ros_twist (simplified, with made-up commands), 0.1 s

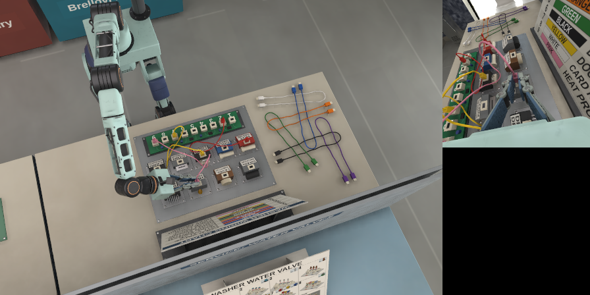R 681 111 101, 1 78 -63, 100 -2 -1, 11. Base. Camera 1106 17 1550, -33 16 -93, 34 94 3

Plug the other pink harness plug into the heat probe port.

twist: {linear: {x: -0.004, y: 0.013, z: -0.016}, angular: {x: 0.00, y: 0.00, z: 0.00}}
gripper: {position: 0.000}
cmd_vel: {linear: {x: 0.000, y: 0.000}, angular: {z: 0.00}}
